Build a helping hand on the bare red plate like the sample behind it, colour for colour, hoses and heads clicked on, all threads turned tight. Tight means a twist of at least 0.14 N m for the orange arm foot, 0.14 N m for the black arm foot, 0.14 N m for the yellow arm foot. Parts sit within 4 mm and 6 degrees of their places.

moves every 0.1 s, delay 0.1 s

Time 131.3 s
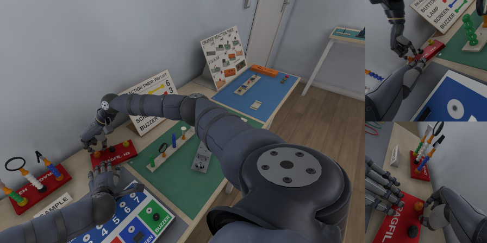C542 R414643366500600500405500469012t515528624i515567625m507544574r490540566l478539559e510581353 L438656331490597520544522413030t556396574i527357597m504346601r482356598l460377585e405578247 E450542

R504502469 Li500502503
R517503480i500501500 Lm496529523
R520503499t508506500
R508503524t503502500e505498502 Lm496528522r501504505
R492503536t500501500e483498497 Li500504504
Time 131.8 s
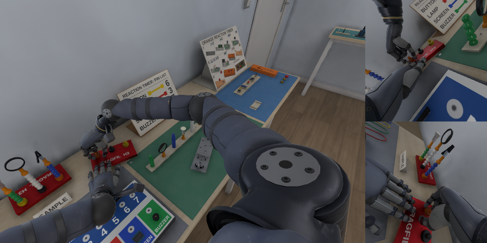C542 R419643359500600501405500469013t516527625i515567626m507544574r490540566l478539559e516581355 L437656332490597520544522413030t556396574i527356597m504346601r482355597l460377585e405579247 E450542

R480503530i499497499 Li500503502r501504505
R477505506t499500500i500492499 Li499503503
R487503480i500498500 Li500502502
R504502469 Li500502501r501504504
R517503480 Li500502501r501503503
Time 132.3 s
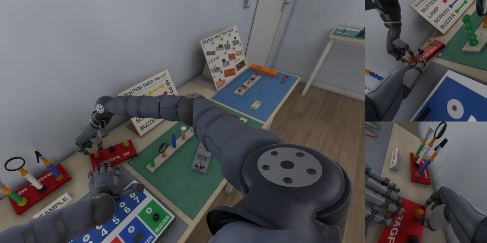C542 R413642361500600501405500469016t509523625i515566626m507544574r490540566l478539559e509580353 L438656331490597520544522413030t556396574i527357598m504346601r482355598l460377585e405578247 E450542

R520503499t508506499 Li500502501r501504503
R509503525t502502500 Li500501499
R492504536 Li500500498
R479504529t499500500 Li500499497r501503504
R477505506i499492498e475496494 Li500499497r500502503
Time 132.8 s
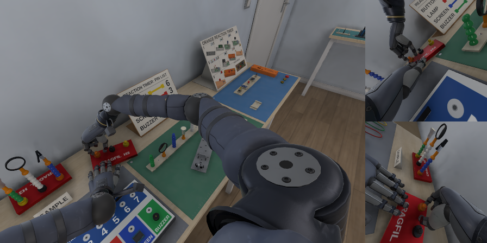C542 R416642367500600501405500469014t516527625i515569626m507544574r490540566l478539559e513581355 L438656332490598520544522413030t556396574i527356597m505346601r483356597l460377585e405578247 E450542

R488503481i500498499e496496500 Li500499497m496528523r500503504
R503502470 Li501498495
R511503483 Li501498495m496528523r500504505
R510504500t512504500 Li501497493
R502503513t505503500
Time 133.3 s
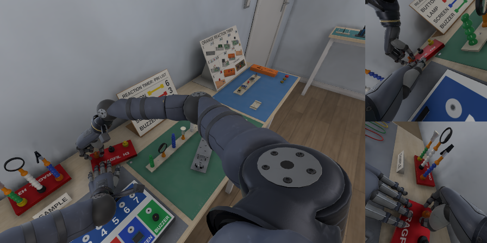C542 R415643359500600501405500469014t513526625i515565625m507544574r490540566l478539559e512580355 L438656331490598520545522413032t556396574i527355595m504345600r482354597l460377585e405579247 E450542

R496505513t501501500 Li500498496m497529524r501504505
R495505509t499500500 Li500501503r501505506
Ri500500501 Li499505508m497530524
Li499504506r500506506
Lr500507506
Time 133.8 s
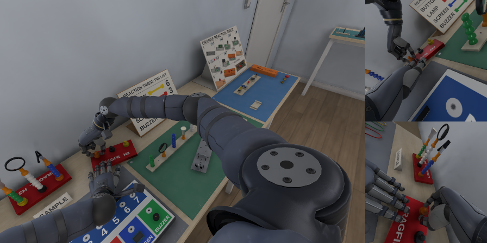C542 R415643362500600500405500469013t515527624i515566626m507544574r490540566l478539559e512580354 L438656331490598519545522413031t556396574i527355595m505345600r483354597l460377585e405579247 E450542

Li500502502m496530524r500506505
Ri499500500
R497504504 Li500502502m496530524r500506506
R489503511
R483503513i500501499 Li500502503
